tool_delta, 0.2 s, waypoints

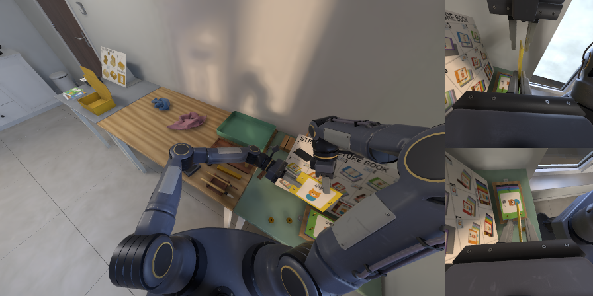R 378 501 234, 26 82 -50, -62 -26 -74, 24. L 307 552 274, 77 3 -64, -61 -26 -75, 3. Base. Head 4 50. Camera 1519, 0 77 64, 100 0 0

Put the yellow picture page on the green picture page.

R503500493 L472499509501501491497 B500500500
